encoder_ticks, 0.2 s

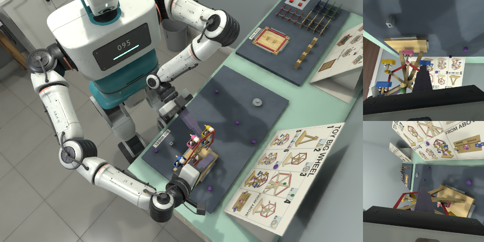R joints 73 15 -64 45 -58 81 9, 570 27 187, -20 84 -50, 12 -48 -87, 0. L joints 108 2 -131 131 -143 97 -22, 456 74 137, 86 10 -49, -20 97 -17, 0. Torso joints 362. Base. Camera 744 -178 972, -39 24 -89, 60 80 -5
2881,2218,1325,2562,1389,2972,2147,0,3273,2072,557,3533,423,3147,1796,0,362,0,0,2048

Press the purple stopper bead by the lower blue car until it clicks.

2882,2214,1324,2555,1391,2983,2144,0,3273,2071,554,3526,419,3153,1798,0,362,0,0,2048
